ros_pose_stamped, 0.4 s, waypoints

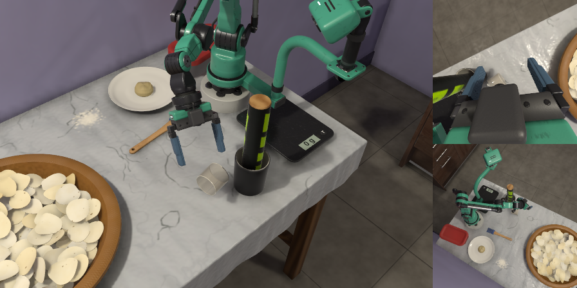R 312 253 190, 15 57 -81, 97 -26 0, 76. Camera 714 710 850, -48 -50 -72, -74 67 4
pose: {position: {x: 0.3121, y: 0.2527, z: 0.1899}, orientation: {x: -0.755, y: -0.579, z: -0.246, w: 0.189}}
gripper: {position: 0.0760}

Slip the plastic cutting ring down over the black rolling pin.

pose: {position: {x: 0.3055, y: 0.2451, z: 0.1649}, orientation: {x: -0.840, y: -0.501, z: -0.179, w: 0.108}}
gripper: {position: 0.0754}
